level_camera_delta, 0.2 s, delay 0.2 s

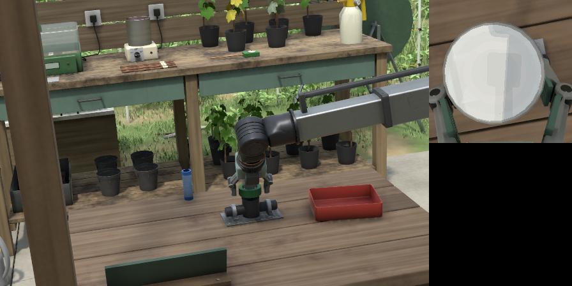R 43 692 1705, -3 81 58, 100 0 5, 72. Base. Camera 770, -2 31 95, 100 7 0

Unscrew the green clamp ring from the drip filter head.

R497499501500602500500 B500500500
